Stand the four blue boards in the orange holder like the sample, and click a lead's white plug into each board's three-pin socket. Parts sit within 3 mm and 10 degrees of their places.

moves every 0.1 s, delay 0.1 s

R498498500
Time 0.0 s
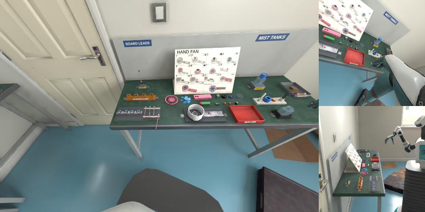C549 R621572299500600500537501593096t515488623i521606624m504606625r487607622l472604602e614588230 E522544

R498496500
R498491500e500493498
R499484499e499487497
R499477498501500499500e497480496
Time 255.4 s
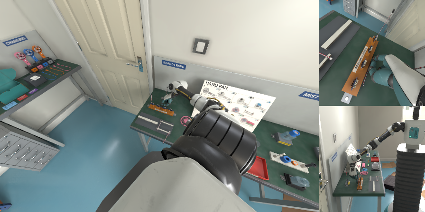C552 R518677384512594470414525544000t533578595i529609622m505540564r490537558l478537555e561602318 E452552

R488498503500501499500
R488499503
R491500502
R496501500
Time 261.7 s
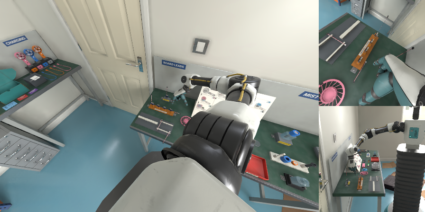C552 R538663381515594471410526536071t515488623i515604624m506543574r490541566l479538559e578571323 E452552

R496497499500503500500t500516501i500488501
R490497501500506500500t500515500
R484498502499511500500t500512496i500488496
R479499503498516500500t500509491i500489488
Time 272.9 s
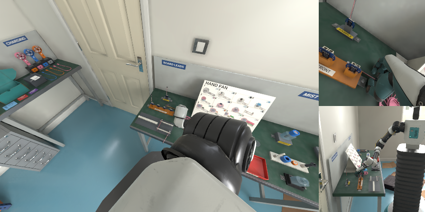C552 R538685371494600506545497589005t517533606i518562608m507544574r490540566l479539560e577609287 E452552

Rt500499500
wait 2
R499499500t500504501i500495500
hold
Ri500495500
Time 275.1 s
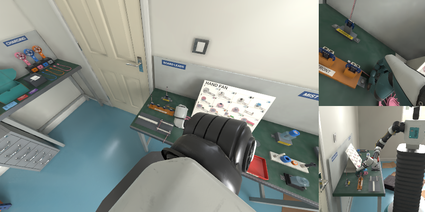C552 R538684371495600507545496589000t517538606i519552608m507544569r490541561l478540555e578609287 E452552

R500492500
R499493500
R499494500
hold
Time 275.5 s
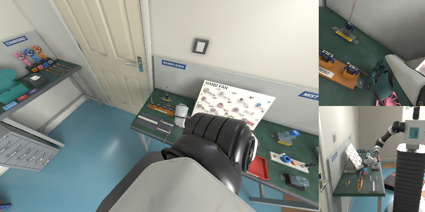C552 R539682371495600507545496589000t517538606i519552608m507544569r490541561l478540555e580606288 E452552

hold
hold
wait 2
R499493500
R499487501
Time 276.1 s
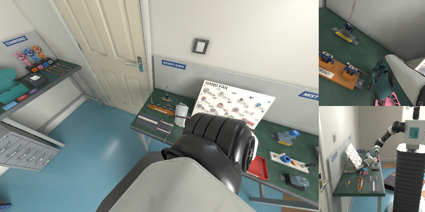C552 R539681371495600507545496589000t517538606i519552608m507544569r490541561l478540555e580606289 E452552

R500479502
R500474501
R499473499500502500500
R498476497500506501500
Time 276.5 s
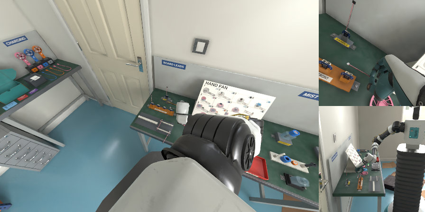C552 R539671372495600507546496589000t517538606i519552608m507544569r490541561l478540555e587594296 E452552

R497481494500510503500
R496485490500514505500
R495488488500516505500
R494490487500517505500
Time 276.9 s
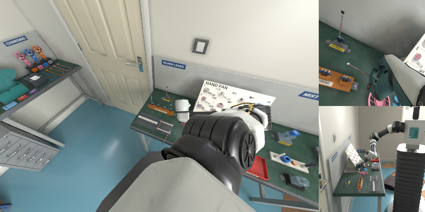C552 R538666369491599509558498581000t517538606i519552608m507544569r490541561l478540555e588587301 E452552

R493492487500517505500
R491493486499516505500
R490495485499516505500
R488497484499516505500
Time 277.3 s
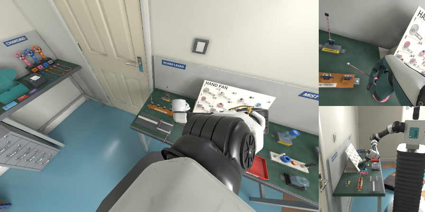C552 R535663364486598511575503566000t517538606i519552608m507544569r490541561l478540555e588590300 E452552

R487499483499517505500
R485500483498517505500
R483503482498517505500
R481506481497516505500
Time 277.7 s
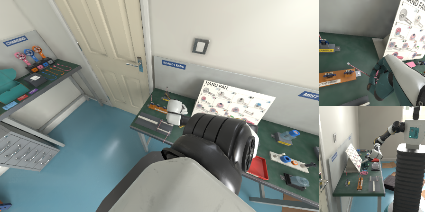C552 R530663357482597513588510546000t517538606i519552608m507544569r490541561l478540555e582603292 E452552

R479510479497516505500
R477512479497516505500
R476514478496516504500
R475515478496516504500
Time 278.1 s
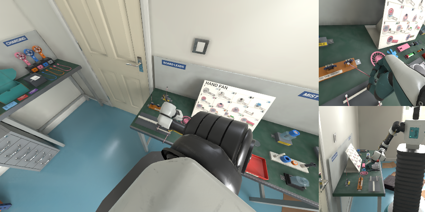C552 R521668348477596514596519522000t517538606i519552608m507544569r490541561l478540555e563622279 E452552

R476515479496514504500
R477514481496512504500
R479512482496511503500
R480510484496510502500
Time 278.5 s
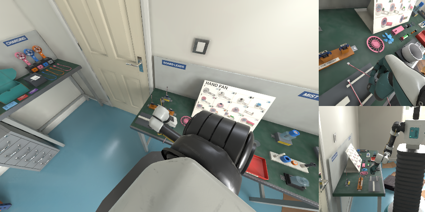C552 R514672344475596513597525506000t517538606i519552608m507544569r490541561l478540555e554627276 E452552

R484508487497508502500
R488505491498506502500
R493503494
hold
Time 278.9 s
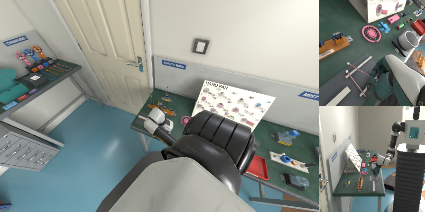C552 R508676339473596512596527495000t517538606i519552608m507544569r490541561l478540555e546630272 E452552

hold
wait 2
R499500499500501500500
R498502499500502500500
R497505498500503500500
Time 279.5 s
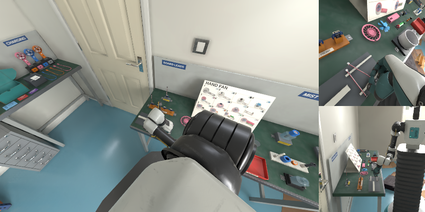C552 R508676339473596512596528494000t517538606i519552608m507544569r490541561l478540555e545630271 E452552

R496506497500504500500
R496507497500504500500
R496505498500504500500
R497504498
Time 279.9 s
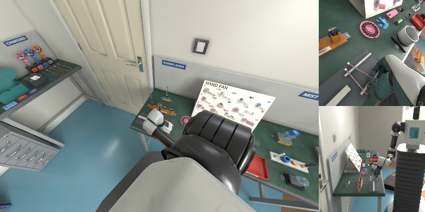C552 R507679338474596513596528490000t517538606i519552608m507544569r490541561l478540555e543630270 E452552

R498503499500502500500
R499503499
R499501499500501500500
R500500499
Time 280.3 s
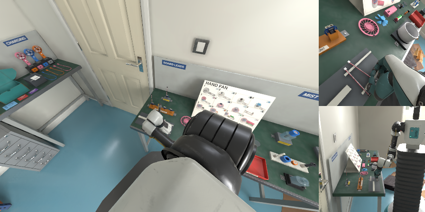C552 R506681337474596514595528487000t517538606i519552608m507544569r490541561l478540555e542630270 E452552

hold
hold
hold
Ri500499500
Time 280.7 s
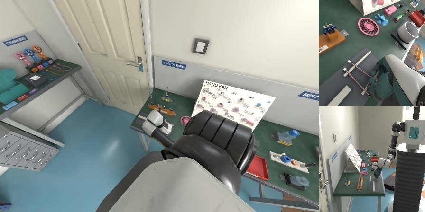C552 R507681337474596514595528486000t517538606i519552608m507544569r490541561l478540555e542630270 E452552

Rt500501500i500499500
Rt500498500i500502500
Rt500495500i499505500
Rt500494501i499509500m500500502r500500502l500500501
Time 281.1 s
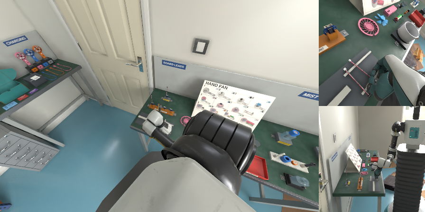C552 R507681337474596514595528486000t517537606i519552608m507544569r490541561l478540555e542630270 E452552

Rt500496500l500500502
Rm500499503r500499503
Ri500502500m499500502r500500502l500500502
Rm499500503r500500502
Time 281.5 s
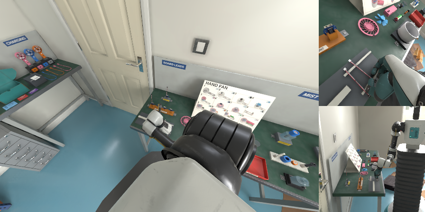C552 R507681337474596514595528486004t517533606i518561608m507543572r490540564l478540557e542630270 E452552

Rr500500502l500500501
Rt500500501r500500502l501500501
hold
R499498499
R499496499l500499501
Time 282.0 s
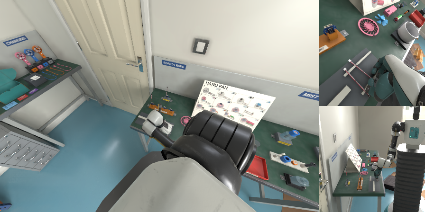C552 R507681337474596514595528486005t517532607i518562608m506543574r490540566l479540558e542630270 E452552

R499493500
R499491501501500499500
R501488504503497498500
R505487509506492496500
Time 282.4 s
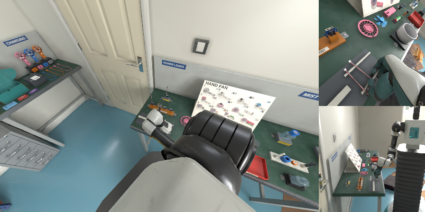C552 R507679338475596515595527487005t517532607i518562608m506543574r490540566l478539559e542630270 E452552

R508486513508487495500
R510487515509485493500
R510487515510484492500
R509488514510484491500
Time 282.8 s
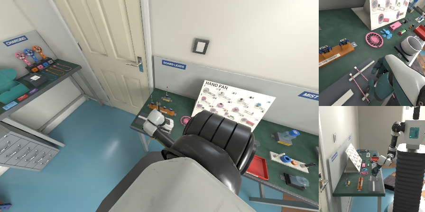C552 R511673344480595522598519510005t517532607i518562608m506543574r490540566l478539559e545630268 E452552

R508488513509484491500
R508489513509483491500
R507490512508485492500
R505491510506488494500
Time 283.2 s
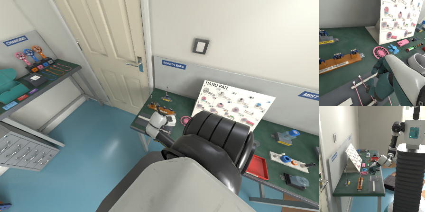C552 R515669350485594529594505533005t517532607i518562608m506543574r490540566l478539559e549629266 E452552

R503494506504493496500
hold
R499499500501499499500
hold
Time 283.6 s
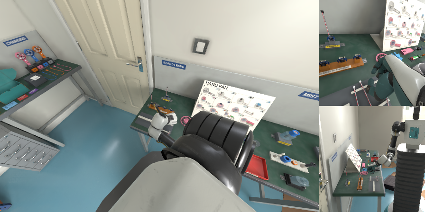C552 R515669349487594532592500538005t517532607i518562608m506543574r490540566l478539559e549629263 E452552

hold
hold
Rt500497504i498504506
Rt500485514i497518515
Rt500472517i497533516
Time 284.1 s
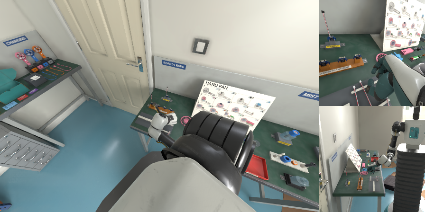C552 R516668352486594532592500540013t517528613i516568616m506543574r490540566l478539559e551628266 E452552

Rt500463511i498533508
Rt499471503i500524500
Rt498483499
hold
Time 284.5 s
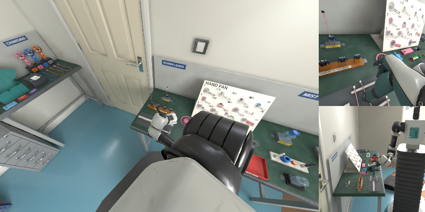C552 R516668352486594532592500540070t516489623i515605624m506543574r490540566l478539559e551628266 E452552

hold
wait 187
R500498499501497498500t499513502i500487502
R500496498501493495500t499516502i500483502
R500495497502489492500t499514501i500485501
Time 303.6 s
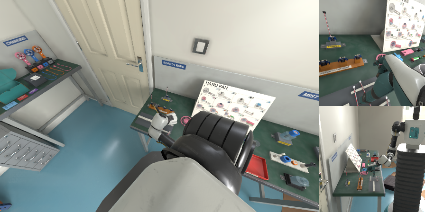C552 R515668349488594532591498541060t515495625i515597625m506543574r490540566l478539559e549629262 E452552

R499494497502486490500t500509500i500489500
R500494496503484489500t500508500i500490500
R500494496503484488500t500510500i500489500
R500495496503484488500t500509500i500489500
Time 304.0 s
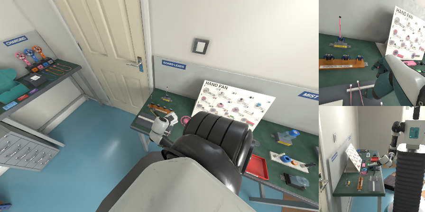C552 R517665350494594533580485559039t515509625i515581626m506543574r490540566l478539559e553627261 E452552

R500496497502484488500t500508500i500488500
R499497497502484488500t500508500i500487500
R498497497502485488500t501509500i501487500
R498497497503485488500t500512499i500493499
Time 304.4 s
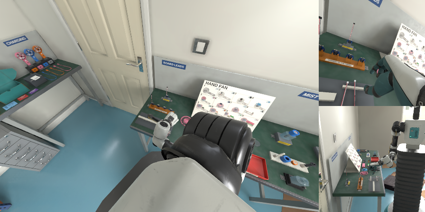C552 R517664349502593535561471574021t515519625i515567626m506543574r490540566l478539559e555626256 E452552

R499497497503484488500t500513499i500495499
R499498497502484488500t500503499i500495499
R498498498502485488500t501501499i501494499m500500498r500500497l501500498
R497499498502485487500t500503500i500500501m500500501r501500500l501500500
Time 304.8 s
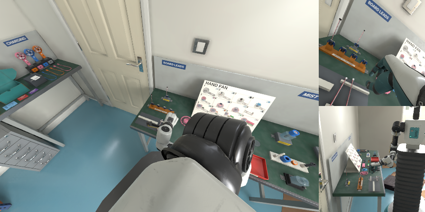C552 R518663348510591540538460583006t515530624i516558625m506543574r490540566l478539559e559623252 E452552

R497499498502485487500t500503501i500502501m500500501r500500501
R497500497502485487500t500503501
R497500498502485488500t500502500l500500501
R497501498502485487500
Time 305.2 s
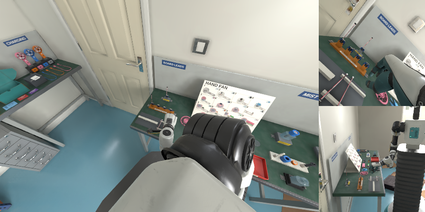C552 R517664348518587546508452587003t515533625i516559626m506543574r490540566l479539559e564620250 E452552

R497501498502485487500
R496501498502485487500
R496502498502485487500
R495502498503485487500
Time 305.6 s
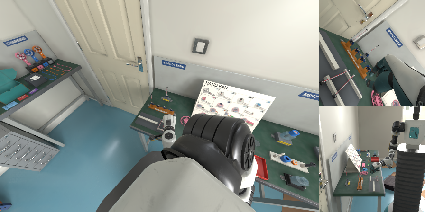C552 R516664347523582552484451586002t515534624i516559626m506543574r490540566l479539560e567619250 E452552

R496502498503485487500
R496503498502485487500
R496503498502485487500
R495504499502485487500
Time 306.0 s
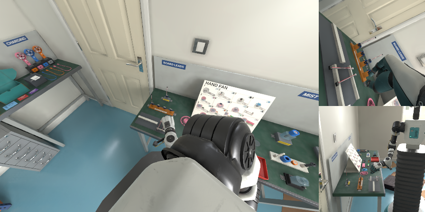C552 R515665347526575561455454576002t515534624i516559626m506543574r490540566l479539560e573616252 E452552

R494504499502485487500
R494505499502485487500
R494505499502486487500
R495505499503486487500
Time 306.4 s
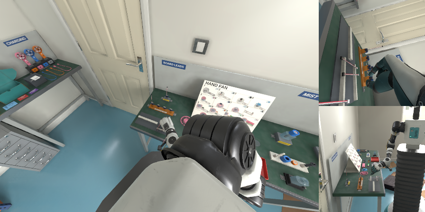C552 R513667347526569567435461565002t515534624i516559626m506543574r490540566l479539560e575614254 E452552

R495506499503486486500
R494507499503485486500
R493507500502486487500
R493508500502486487500
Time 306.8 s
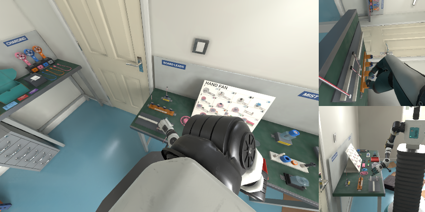C552 R511670347524561575417472549002t515534624i516559626m506543574r490540566l479539560e578613257 E452552

R493508500503486487500
R494508499502487487500
R494508500502489489500
R495508500501493493500
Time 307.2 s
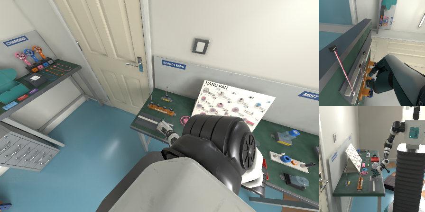C552 R508674344522554581407487533002t515534624i516559626m506543574r490540566l479539560e577613257 E452552

R497507500
hold
R499500500
hold
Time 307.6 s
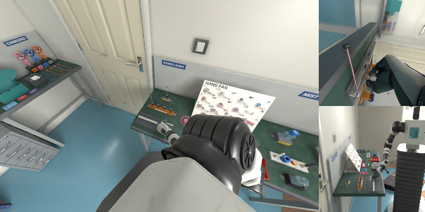C552 R507677344520553582405491529002t515534624i516559626m506543574r490540566l479539560e576614258 E452552

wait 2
R499500500500499500500
R499501500500498500500
R500503499500498500500
R500504499500498499500
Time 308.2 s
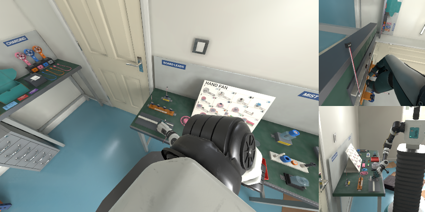C552 R508676347518553583404491526002t515534624i516559626m506543574r490540566l479539560e579612263 E452552

R499504500
R498503500500499500500
R499502500
R499501500
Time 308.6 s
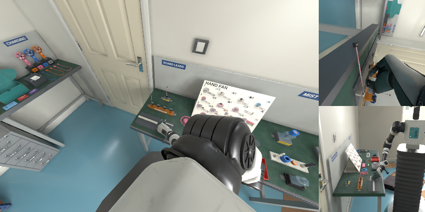C552 R507680344518553583404491526002t515534624i516559626m506543574r490540566l479539560e577613260 E452552

hold
hold
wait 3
Rt499505500i500494500
hold
